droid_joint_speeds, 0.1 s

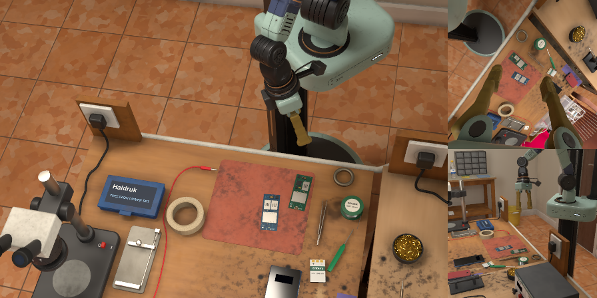R joints 64 8 124 20 51 32, 210 -178 250, 22 14 -97, 93 -33 17, 72. Torso joints 742. Camera 825 -605 1403, -48 20 -85, 53 84 -10

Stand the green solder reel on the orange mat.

[-0.34, 0.09, 0.01, -0.26, -0.21, -0.13, 0.28, 0.000]
